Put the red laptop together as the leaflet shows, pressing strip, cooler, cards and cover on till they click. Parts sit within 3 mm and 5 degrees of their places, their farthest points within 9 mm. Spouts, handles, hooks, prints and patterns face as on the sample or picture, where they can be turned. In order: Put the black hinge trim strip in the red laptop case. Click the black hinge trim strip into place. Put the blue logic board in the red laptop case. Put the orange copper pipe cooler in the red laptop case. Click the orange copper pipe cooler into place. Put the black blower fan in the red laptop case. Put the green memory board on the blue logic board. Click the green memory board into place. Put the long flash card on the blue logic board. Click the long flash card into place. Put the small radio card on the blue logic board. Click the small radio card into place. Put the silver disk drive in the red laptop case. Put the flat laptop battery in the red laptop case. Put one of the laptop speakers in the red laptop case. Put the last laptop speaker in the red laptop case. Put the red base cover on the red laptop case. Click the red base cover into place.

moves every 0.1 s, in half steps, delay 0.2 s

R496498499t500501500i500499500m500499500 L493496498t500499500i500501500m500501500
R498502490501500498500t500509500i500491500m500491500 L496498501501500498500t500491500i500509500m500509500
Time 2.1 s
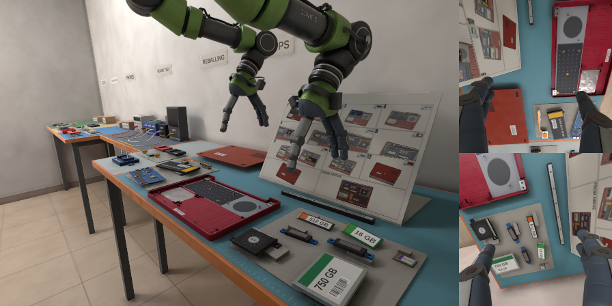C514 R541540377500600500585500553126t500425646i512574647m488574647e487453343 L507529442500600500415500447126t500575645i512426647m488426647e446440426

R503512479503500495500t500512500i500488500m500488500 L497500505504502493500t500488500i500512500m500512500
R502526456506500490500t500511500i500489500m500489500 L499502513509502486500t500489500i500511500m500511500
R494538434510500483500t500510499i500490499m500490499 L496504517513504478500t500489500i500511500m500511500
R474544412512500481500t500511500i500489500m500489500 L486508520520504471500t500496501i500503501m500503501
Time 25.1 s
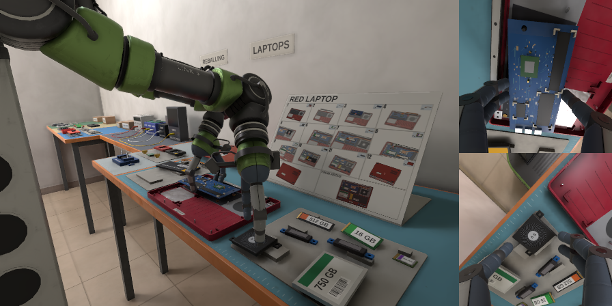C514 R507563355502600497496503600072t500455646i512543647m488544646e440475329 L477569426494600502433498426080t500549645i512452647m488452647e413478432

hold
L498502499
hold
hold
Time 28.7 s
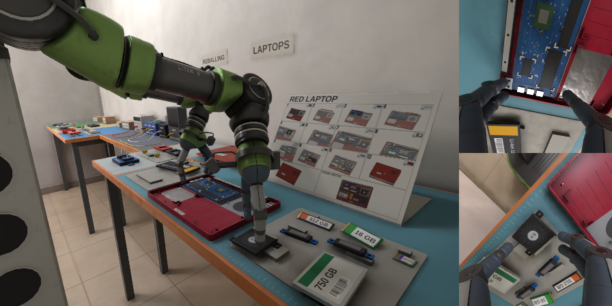C514 R507563355502600497496503600072t500455646i512543647m488544646e440475329 L468567442500600500433500426086t500552645i512449647m488450647e401480432

hold
Lt500501501i500499500m500498500
Lt500507502i500493501m500493501
Lt500514502i500486501m500485501
Lt500519500i500486501m500485501
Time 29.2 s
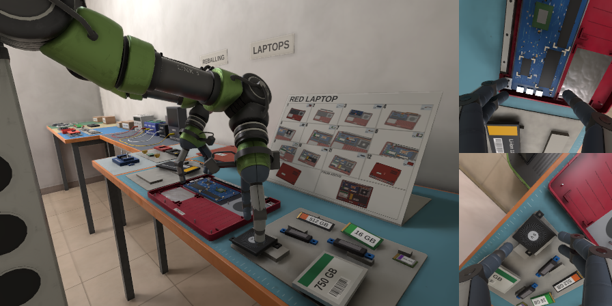C514 R507563355502600497496503600072t500455646i512543647m488544646e440475329 L467567442500600500433500426088t500553646i512448647m488449647e402480432

Lt500515499i500484499m500484499
hold
Lt500504499
hold
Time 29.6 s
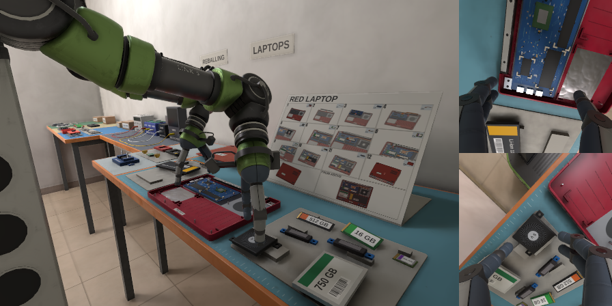C514 R507563355502600497496503600072t500455646i512543647m488544646e440476329 L467567442500600500433500426126t500574646i512427647m488428647e402480432

hold
R498498500500494500500 L497492503501500498500t500492500i500509500m500508500
R500500500500488500500 L496486507t500488500i500512500m500512500
R500500500500478502500 L492482518503502497500t500489500i500511500m500511500
R498500499500472502500 L489482531505502495500t500490499i500510499m500510499
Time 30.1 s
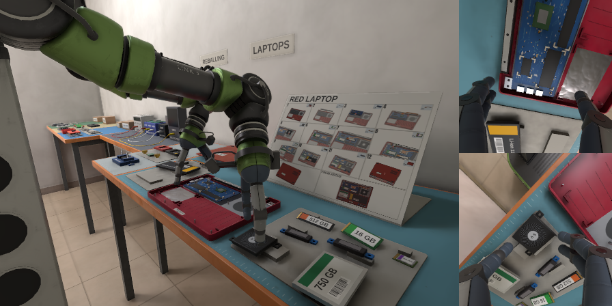C514 R507563355502600497493503600072t500455646i512543647m488544646e440475328 L467566442501600500433501426117t500568646i512434647m488434647e401480432

R498500499502464501500 L484486545505502495500t500490500i500511500m500511500
R498500499502458501500 L480492554505504495500t500489500i500511500m500511500
R498500500502452501500 L480496560505504495500t500489500i500512500m500512500
R498500500502452501500 L480498560505504495500t500489499i500512497m500511497
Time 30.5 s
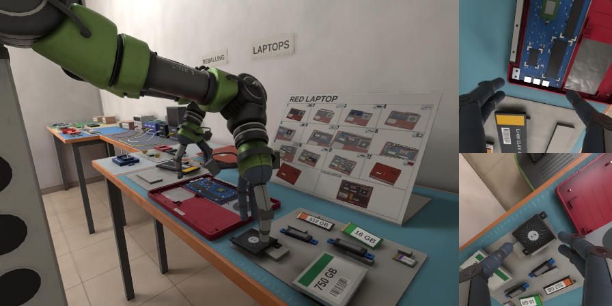C514 R507564355501600498474502597072t500455646i512543647m488544646e438474327 L465563449504600502432504427091t500555646i512447647m488447647e398480432

R498500500502452500500 L480496560505504497500t500489494i500512492m500511492
R500502500502454500500 L480496560505504497500t500488489i500513486m500513487
R500506500502456500500 L478498563505504497500t500488485i500511487m500512487
R498508499500462500500 L478498563505504497500t500489489i500510491m500511491
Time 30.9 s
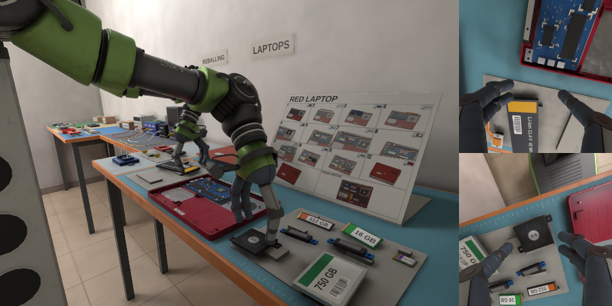C514 R507564356500600500448501585072t500455646i512543647m488544646e435473324 L462563460506600505430508429061t500541641i512463639m488462639e397480432

R498510500500472500500 L478498563505504497500t500489494i500510497m500510496
R498508500500480500500 L478498561t500490498i500506499m500509499
R500506498502488500500 L478498561504504499500t500494500i500505500m500505500
L478498561t500499499i500501499m500501499
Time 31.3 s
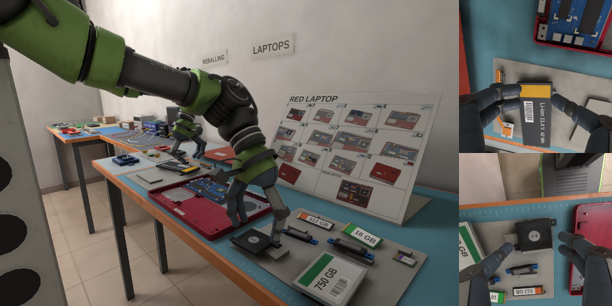C514 R507565356500600500434500575072t500455646i512543647m488544646e433472322 L459563469509599507429511430037t500528630i512474631m488474631e397480433

L478498561502504500500t500496498i500504499m500503499
L478500561502504501500t500498499i500501500m500502500
L478500561500504502500t500495498i500503499m500504499
L478500561500504502500t500493497i500505498m500505498
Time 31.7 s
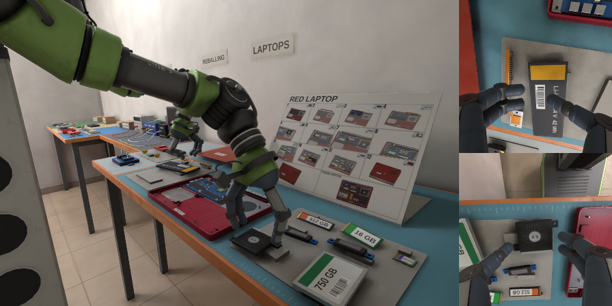C514 R507566356500600500431500572072t500455646i512543647m488544646e432472323 L455563481509599507427512432027t500523629i512478630m488479630e399480436

L478504561499504504500t500501501i500500501m500499500
L478508561498504507500i500499501
L477516559494504508500
L479520557494504510500
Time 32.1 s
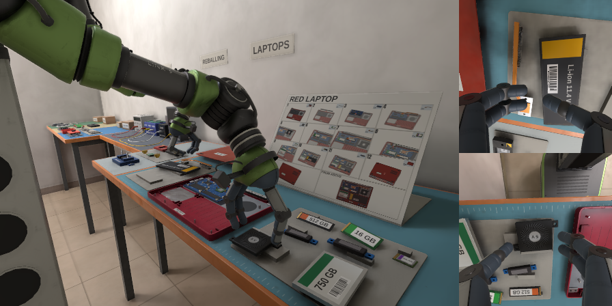C514 R507566356500600500431500572072t500455646i512543647m488544646e432472323 L451563492507600506425510434024t500521628i512479630m488480630e403479441

R498500500 L481522550494504510500
L483522541494502508500
L487518532495502505500
L491512521497502505500
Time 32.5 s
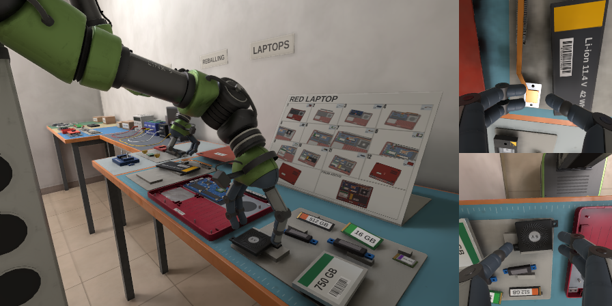C514 R507566356500600500431500572072t500455646i512543647m488544646e432472322 L448567500503600503424504435027t500523629i512479630m488479630e408478448

L495506512
hold
hold
hold
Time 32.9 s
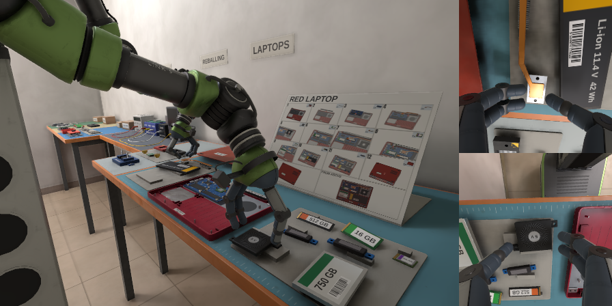C514 R507566356500600500431500572072t500455646i512543647m488544646e432472322 L447569504500600500423501436027t500523629i512479630m488479630e412476454

L500504498500498500500
L500510498
L500510498
L500508500
L500508500
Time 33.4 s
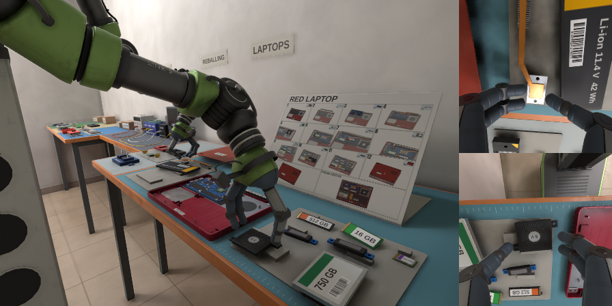C514 R507566356500600500431500572072t500455646i512543647m488544646e432472322 L447570504500600500424500435027t500523629i512479630m488479630e412475455

L500508498
hold
hold
hold
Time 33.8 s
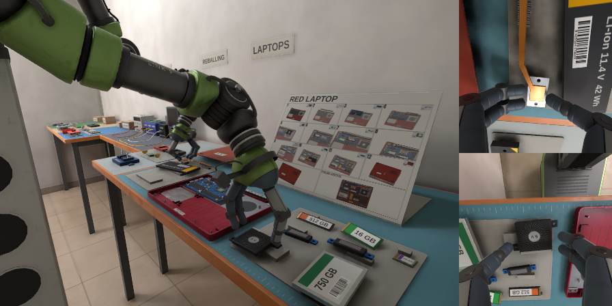C514 R507566356500600500431500572072t500455646i512543647m488544646e432472322 L447572504500600501424500435027t500523629i512479630m488479630e413475455

Lt500496500i500504500m500504500
Lt500495500i500505500
Lt500495500m500504500
Lt500500501i500500501m500500501
Lt500497498i500502499m500502499
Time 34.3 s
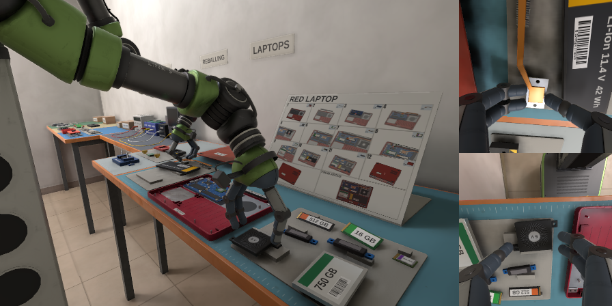C514 R507566356500600500431500572072t500455646i512543647m488544646e432472322 L447572504500600500424500435022t500520629i512481630m488481630e413475455

Lt500493496i500505497m500505497
Lt500491494i500507496m500507496
hold
Lt500491496i500508497m500508497
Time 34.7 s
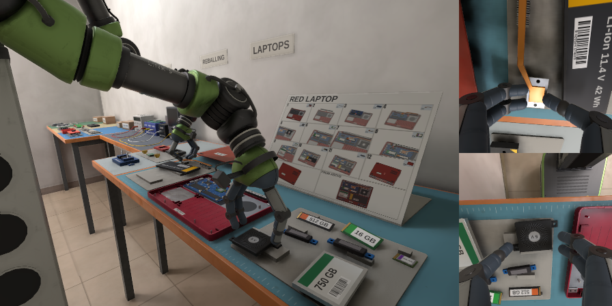C514 R507566356500600500431500572072t500455646i512543647m488544646e433472322 L447572504500600500424500435020t500518629i512482631m488481631e413475455

Lt500491496
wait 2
L498492499
L500482498
L502474491500500498500
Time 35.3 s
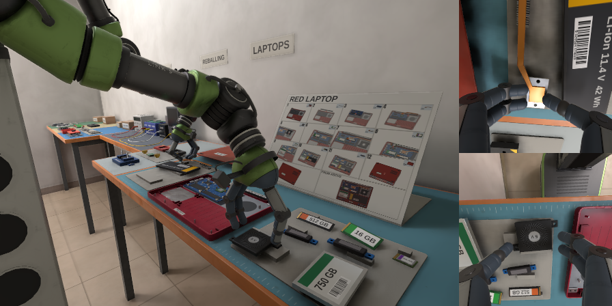C514 R507566356500600500431500572072t500455646i512543647m488544646e432472322 L447572504500600500424500435020t500518629i512482631m488482631e413475455

L508472482501500498500
L519476460501500498500
L531482439501500498500
L545488415501500496500
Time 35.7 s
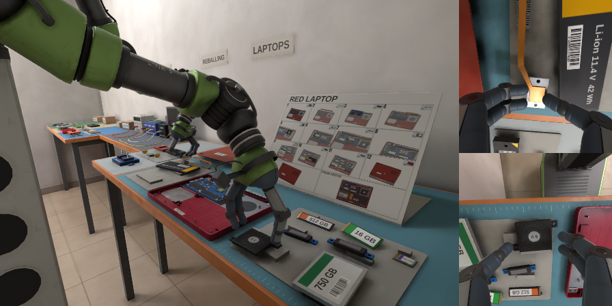C514 R507566356500600500431500572072t500455646i512543647m488544646e432472322 L448568502501600501424501435019t500518629i512482631m488482631e411476453

L553494397503500495500
L559498385
L560498381
L560500381
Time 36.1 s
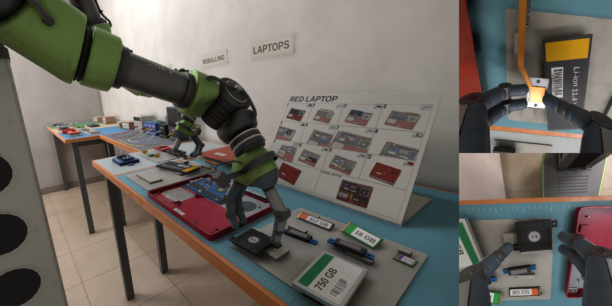C514 R507566356500600500431500572072t500455646i512543647m488544646e432472322 L456566488502600502424504435019t500518629i512482631m488482631e409478445

L560500381498500499500
L560500381
L560498381496500501500
L559498379
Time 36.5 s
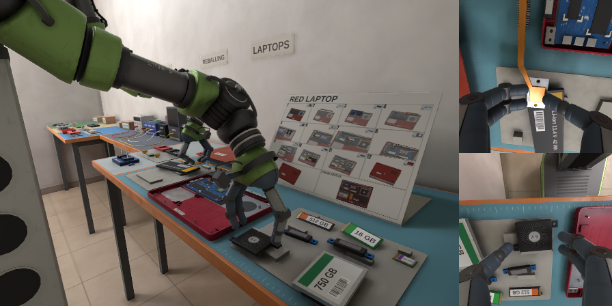C514 R507566356500600500431500572072t500455646i512543647m488544646e433472322 L466566467503600503424504435019t500518629i512482631m488482631e407479439

L559500379
L559502379
L558504381496500501500
L554508392
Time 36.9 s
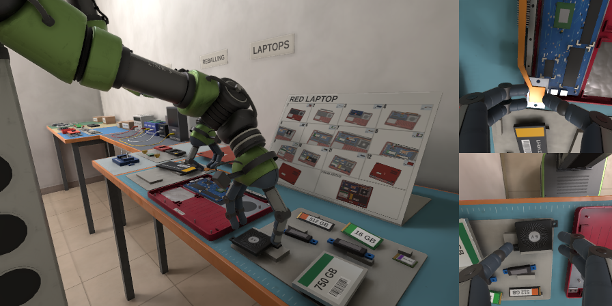C514 R507566356500600500431500572072t500455646i512543647m488544646e433472322 L476566447502600502424503435019t500518629i512482631m488482631e411479436

L545514407
L534516430
L525514451
L514508472
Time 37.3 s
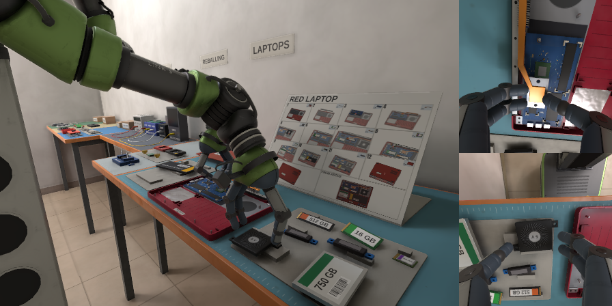C514 R507566356500600500431500572072t500455646i512543647m488544646e433472322 L485568429501600501424501436019t500518629i512482631m488482631e419477433

hold
hold
hold
L496502501497498503500
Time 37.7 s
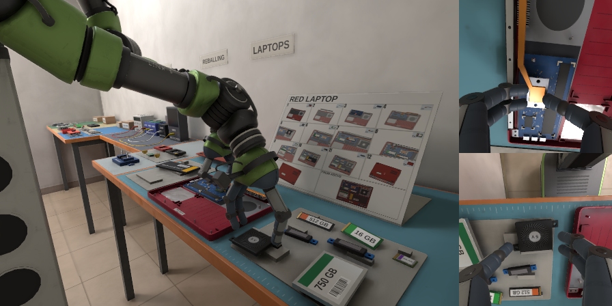C514 R507566356500600500431500572072t500455646i512543647m488544646e432472322 L488570424501600501424501435019t500518629i512482631m488482631e423475431

L496504501493498506500
L498508500
L500512500
L498512500
L498510500
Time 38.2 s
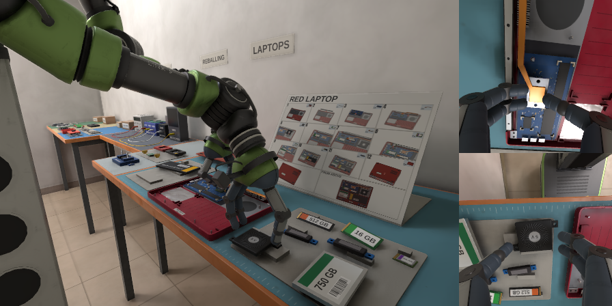C514 R507566356500600500431500572072t500455646i512543647m488544646e432472322 L487571424499600498424498435019t500518629i512482631m488482631e425475432

L498506500
L500506500
hold
hold
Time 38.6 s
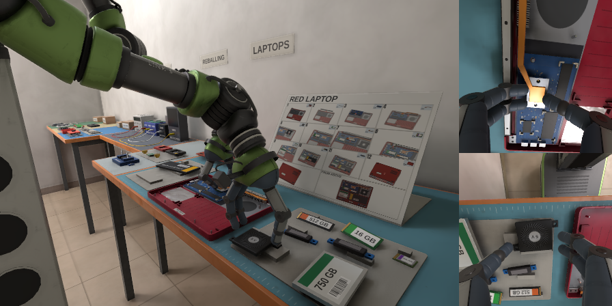C514 R507566356500600500431500572072t500455646i512543647m488544646e432472322 L487573424498600498424497435019t500518629i512482631m488482631e427474432

hold
hold
Lt500495497i500504498m500503498
Lt500500499i500501500m500501500
Lt500502500i500498500m500498500
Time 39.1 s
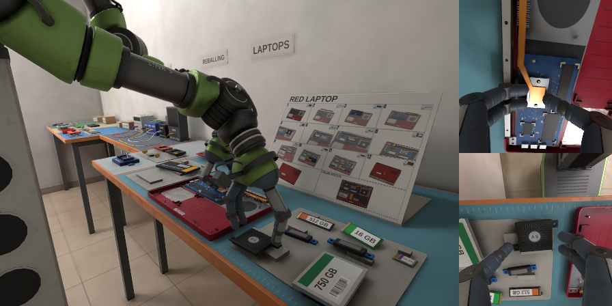C514 R507566356500600500431500572072t500455646i512543647m488544646e432472322 L488573424499600498424498435019t500519629i512482631m488482631e428474432

Lt500503500i500497500m500497500
Li500496500
Li500498500
L498498500
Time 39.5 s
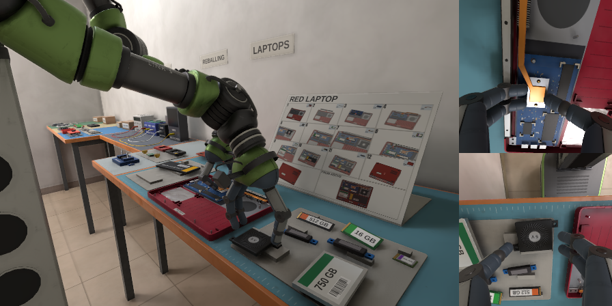C514 R507566356500600500431500572072t500455646i512543647m488544646e432472322 L488573424499600498424497435023t500521629i512480631m488480631e428474432

L498494500
L498488500
L496480499
L498480499
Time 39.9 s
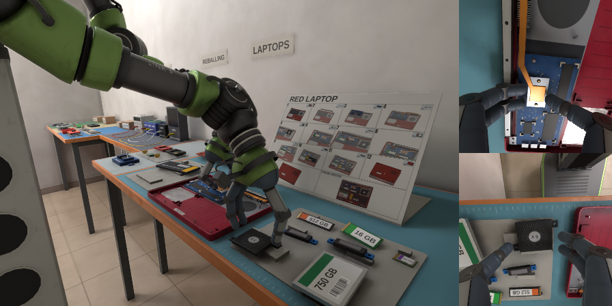C514 R507566356500600500431500572072t500455646i512543647m488544646e432472322 L488573424499600498424497435026t500522629i512479631m488479631e428474432

L498486499
hold
hold
hold
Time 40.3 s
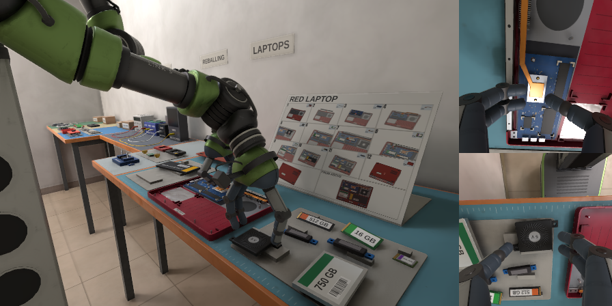C514 R507566356500600500431500572072t500455646i512543647m488544646e432472322 L487570424498600498424497435026t500522629i512479631m488479631e425475432

L508498506510500489500t500507500i500493499m500493500
L517498512518500479500
L523498517526500471500i500494500
L523498517526500471500
L515504511520500479500
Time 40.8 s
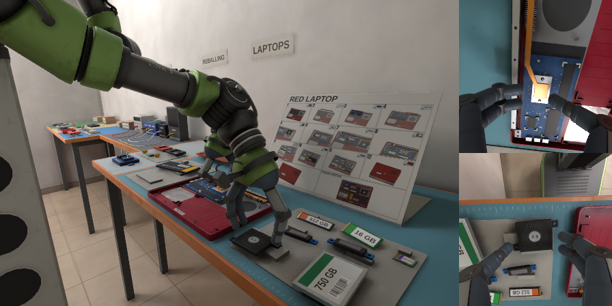C514 R507566356500600500431500572072t500455646i512543647m488544646e432472322 L490570426505600504424507435037t500528629i512474630m488474631e423476431

L507512504
L500518502
L496520501501500498500
L494524501t500502502
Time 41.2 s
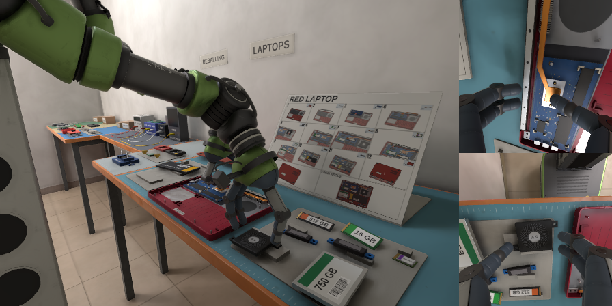C514 R507566356500600500431500572072t500455646i512543647m488544646e432472322 L492571427516598514426522436039t500528628i512472631m488472631e418477430

L494528501
L494532501t500505505
L495536503t500508507
Lt500511509
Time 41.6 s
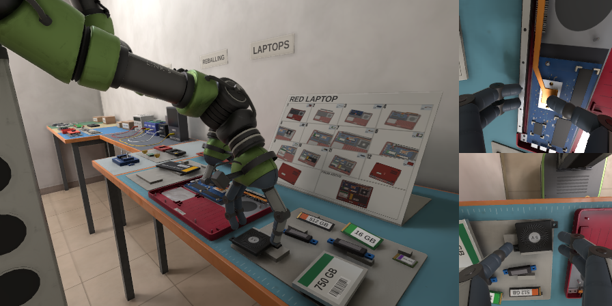C514 R507566355500600501431500572072t500455646i512543647m488544646e433472322 L492572427517598514426522436034t500523624i512472631m488472631e418477430

L498530507t500514510
Lt500517512
Lt500519512
Lt500521513
Lt500522513
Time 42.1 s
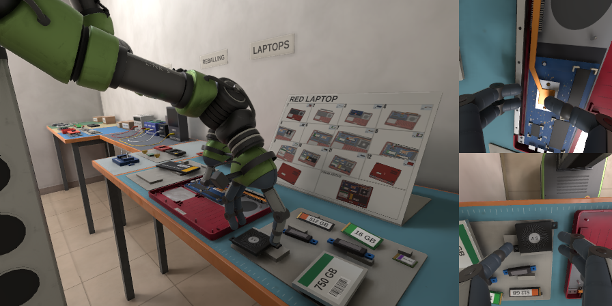C514 R506566355500600501431500572072t500455646i512543647m488544646e433472322 L491573426516598514426521436031t500520623i512472631m488472631e419477430

L499522506t500523513
L502510508t500523512
L504488507497500505500t500523511
L504460507487500515500t500522509
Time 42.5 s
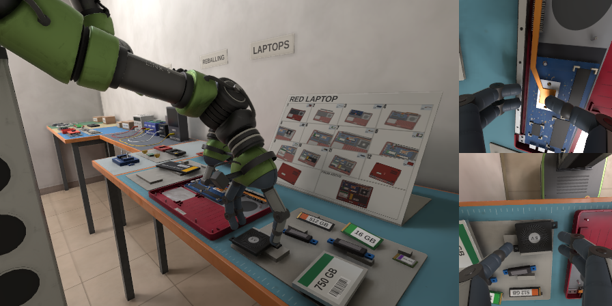C514 R506566355500600501431500572072t500455646i512543647m488544646e433472322 L492573427516598513426521436032t500522625i512472631m488472631e419477430

L503452505484500518500t500519506
L502460501489500513500t500508501
Lt500490496
Lt500486495
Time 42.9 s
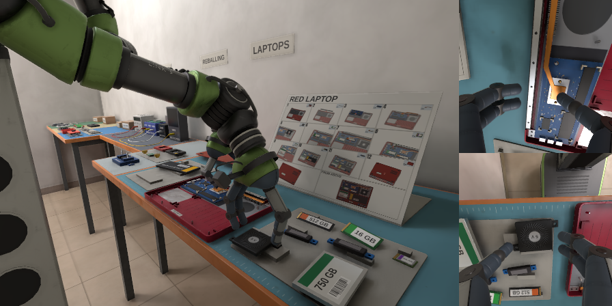C514 R507566356500600500431500572072t500455646i512543647m488544646e432472322 L493568428509599508425512436053t500542635i512472631m488472631e421476431

Lt500488496
Lt500494497
hold
hold
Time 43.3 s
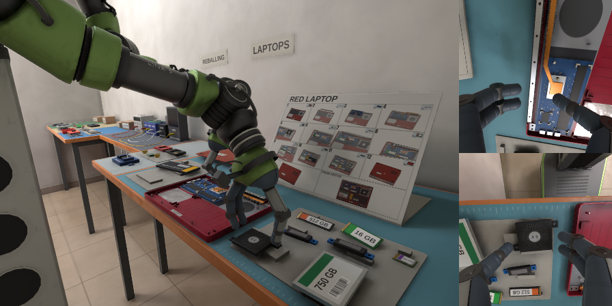C514 R507566356500600500431500572072t500455646i512543647m488544646e432472322 L493565428507600506424509435042t500532631i512472631m488472631e422476431

hold
L498500500
hold
hold
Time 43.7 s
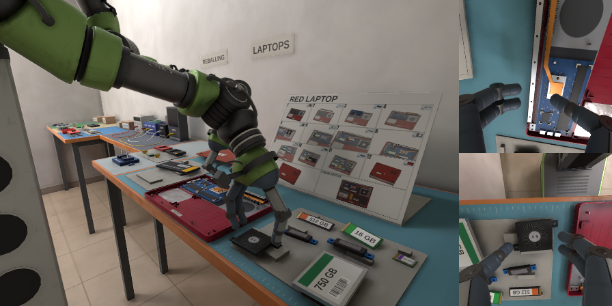C514 R507566356500600500431500572072t500455646i512543647m488544646e432472322 L493565428507600506424509435040t500529629i512472631m488472631e422476431

Lt500502503i500498502m500498502
Lt500512511i500488510m500488510
Lt500528517i500472516m500472516
Lt500538513i500466514m500465514
Lt500532505i500471506m500471506
Lt500518500m500484501
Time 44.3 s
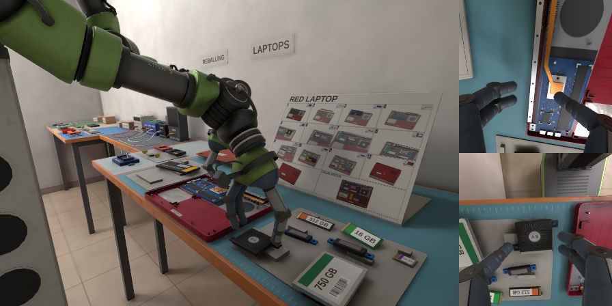C514 R507566356500600500431500572072t500455646i512543647m488544646e432472322 L493565428507600506424509435079t500549644i512452644m488453644e422476432

L498500500t500508499i500490499m500490499
Li500494499
hold
R498504499
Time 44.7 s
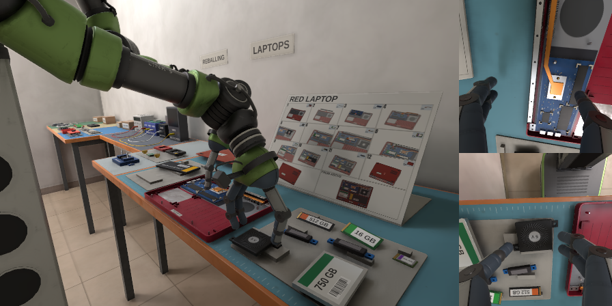C514 R507566356500600500431500572072t500455646i512543647m488544646e432472322 L493565428507600506424509435126t500574646i512430647m488429647e422476432

R500512498
R500516498
R500514498
R498510499
